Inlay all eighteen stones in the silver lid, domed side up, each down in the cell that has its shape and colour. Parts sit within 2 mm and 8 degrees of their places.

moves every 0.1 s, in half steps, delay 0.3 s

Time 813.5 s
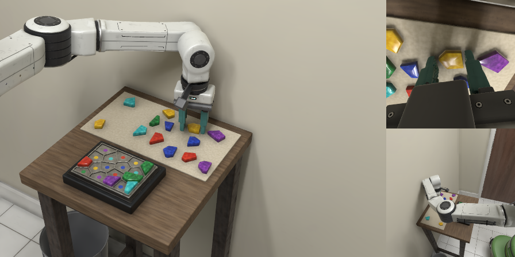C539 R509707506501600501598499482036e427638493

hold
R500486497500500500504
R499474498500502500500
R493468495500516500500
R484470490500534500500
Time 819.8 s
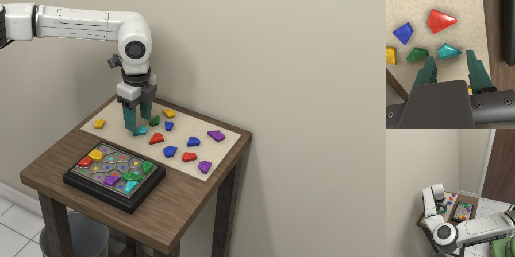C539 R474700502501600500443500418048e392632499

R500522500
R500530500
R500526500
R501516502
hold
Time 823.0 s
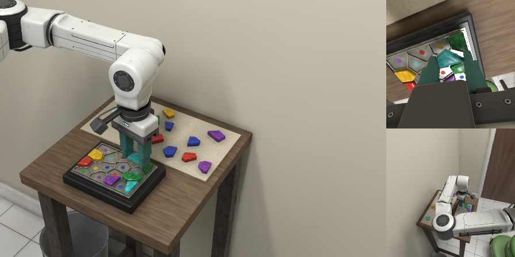C539 R477694458500600501585501447039e406632498

hold
hold
hold
R500508500
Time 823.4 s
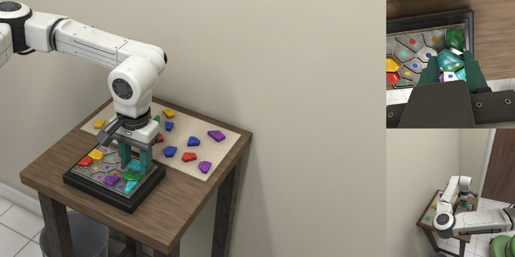C539 R477695456500600501590500457039e406633498

R499516498
R499516498
R500510500500500500510
R500506500500500500504
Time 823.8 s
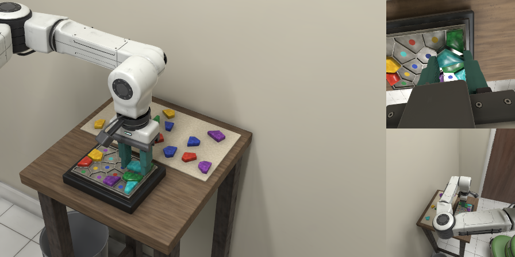C539 R477697456500600501590500457039e406634498

R500502500
hold
hold
hold
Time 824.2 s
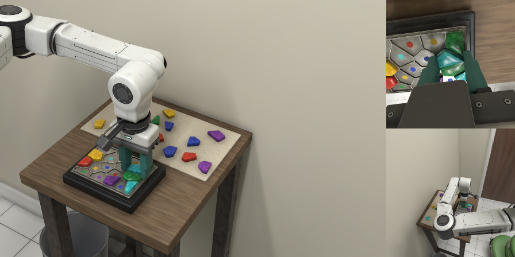C539 R477698456500600501590500457046e406635498

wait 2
R500486500
R504474502500502500508
R517470514500504500500
R534474531500508500500
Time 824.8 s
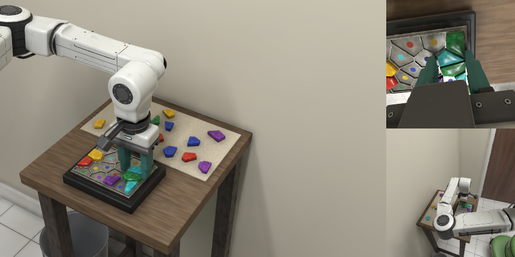C539 R477697456500600500590500457043e406635498

R554482552500512500500
R570494564500516500500e537488495
R580502574500520500500e546490493
R584506578500522500500
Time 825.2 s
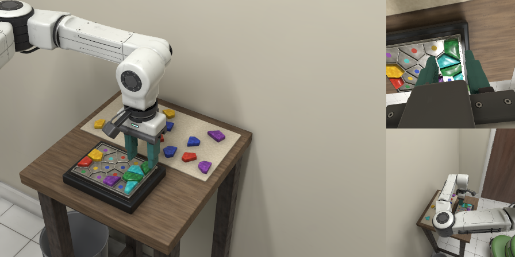C539 R483692462500600500588500452051e409632498

R588510580500522500500
R587514579502520499500
R581518575502520499500
R573520569502522499500e566502476
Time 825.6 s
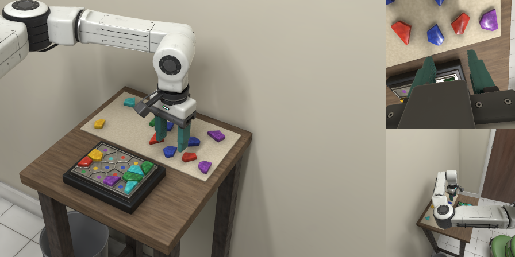C539 R501693479499600499579500439051e420631496

R563520557502520499500
R550518547502516499500
R534518531502512499500
R521516519502508499500
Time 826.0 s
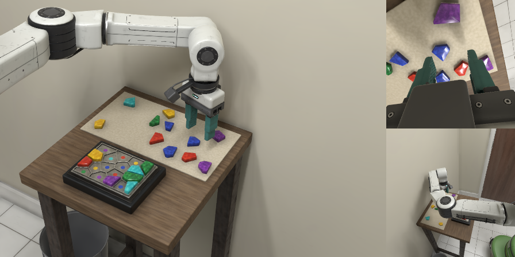C539 R516697493499600500569500428051e434633491

R509510508502504499500
hold
hold
R500516500
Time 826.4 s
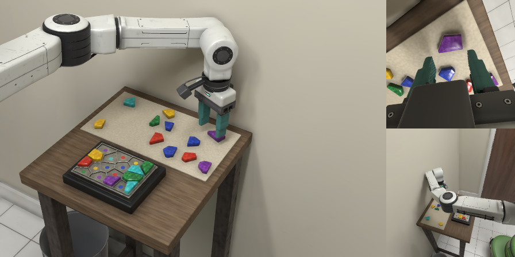C539 R521700498500600500565500424051e439634488

R500532500500498500500
R502534499
R502522499
R500512500
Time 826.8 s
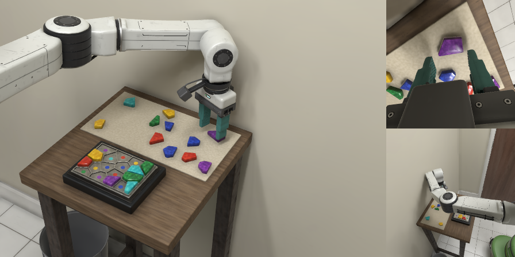C539 R521704498500600500565500424051e440637488

hold
hold
R500500500500500500484
hold
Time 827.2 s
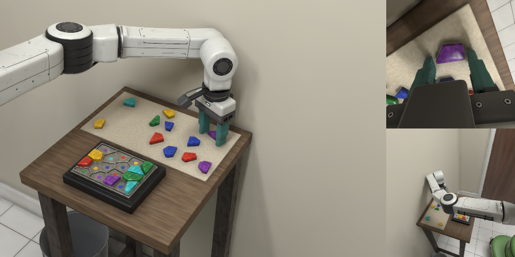C539 R521707498500600500565500424051e440638487

hold
hold
hold
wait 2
R499498498500500500493
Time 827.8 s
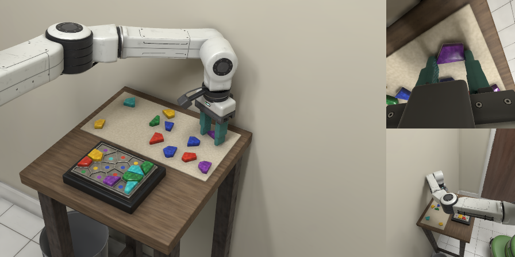C539 R521707498500600500565500424042e440638487

R499498498502500499504
hold
R500500500500500500500
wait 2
R500498500
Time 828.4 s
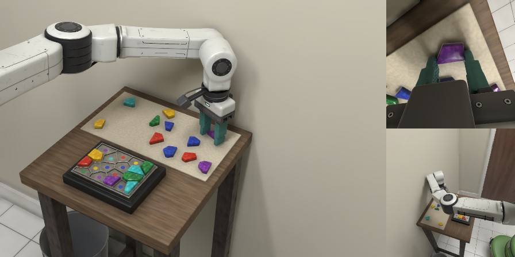C539 R521707498500600501565500424042e439638488

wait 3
R500486500
R499474498500502500500
R489466496500516500500
R478468492500534500500e476480515
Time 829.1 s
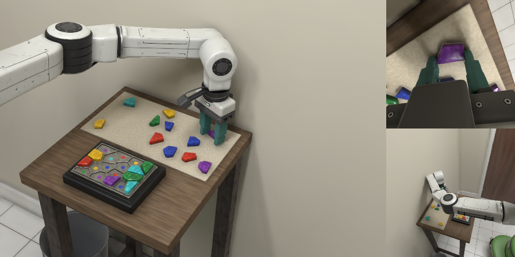C539 R521707498500600500565500424042e440638488

R458470488500554500500e457478523
R443472482500570500500e445480528
R431478480498582501500e432488528
R427482478498588501500e430490525
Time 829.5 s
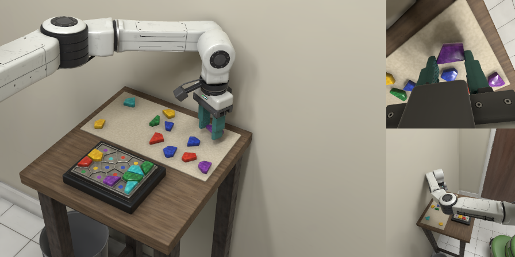C539 R518700497500600501552500414042e434634491

R424484478500590500500e430488522
R423488476500592500500e427488519
R423492476500592503500e429492515
R423492476500590503500e434494511
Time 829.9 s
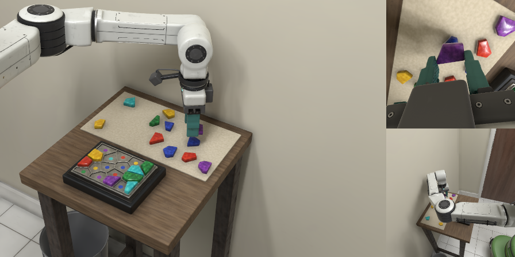C539 R504696492501600500494500400042e419631496

R424492475498590501500e427494509
R424494475498592501500e427496506
R424496478500592500500e432492502
R424498478500590500500e432490500
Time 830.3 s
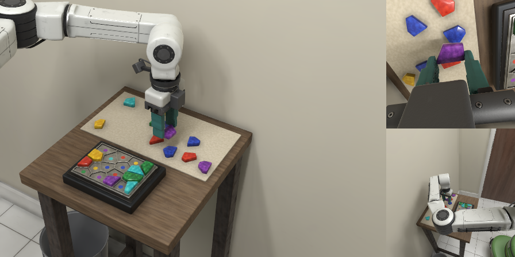C539 R487694487500600500433500426042e404630499

R427500478498590501500e435494497
R435502479498590501500e436496496
R446506482500582500500
R456506485500570500500
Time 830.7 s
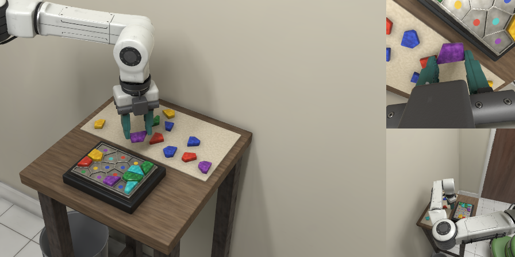C539 R471693482501600500402501483042e389628499

R468510490500552500500
R482508494500536500500
R493506498
hold
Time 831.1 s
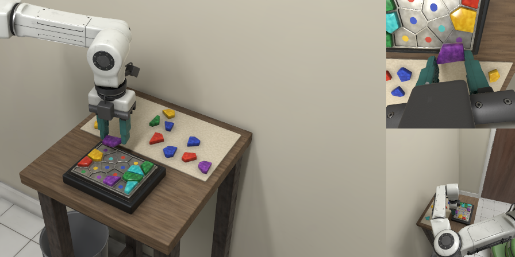C539 R460695478501600500409501541042e379628497

R500498500500500500500
R500498500
hold
R500502500
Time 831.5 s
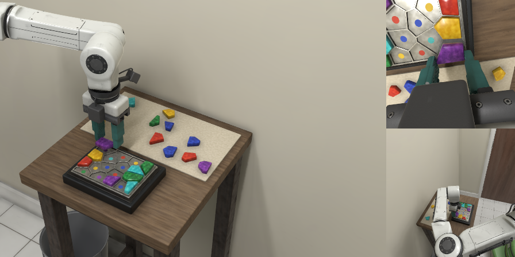C539 R459696478500600500412501548042e379629497

R500510500
R500514500
R500512500
R500508500
R500508500
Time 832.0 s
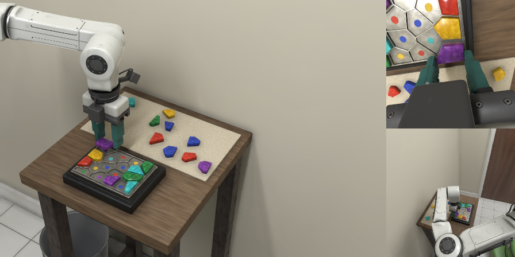C539 R459697478500600500412501548042e379630497

R500506500500500500510
R502502499500500500503
hold
hold
